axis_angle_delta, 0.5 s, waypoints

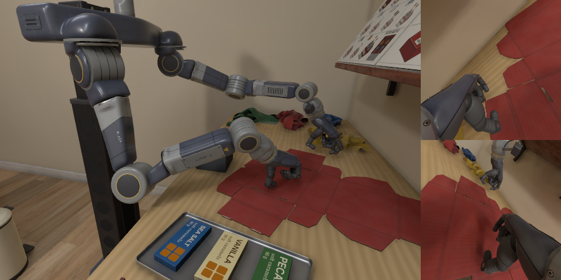R 557 -65 19, 15 14 -98, 73 65 21, 30, tips 16 16 107, 16 78 108, 6 44 74, -10 40 66, -22 39 60. L 695 187 30, -15 2 -99, -98 15 15, 30, tips 16 -15 107, 16 -78 108, 6 -43 75, -10 -40 66, -21 -39 60. Base. Camera 525 -714 378, -27 90 -34, 96 28 -1

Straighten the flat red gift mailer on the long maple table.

right position: -0.1 0.1 -1.5; rotation: -0.20 -0.64 -0.75 0.7; gripper: 3.0; thumb: 0.0 0.0 0.0; index: 0.0 0.0 0.0; middle: 0.0 0.0 0.1; ring: 0.0 0.0 0.0; little: 0.0 0.0 0.0
left position: -0.2 0.0 -2.8; rotation: -0.07 0.36 -0.93 0.3; gripper: 3.1; thumb: 0.0 0.0 0.0; index: 0.0 0.0 0.0; middle: 0.0 0.0 0.0; ring: 0.0 0.0 0.0; little: 0.1 0.0 0.0
base: 0.0 0.0 0.0
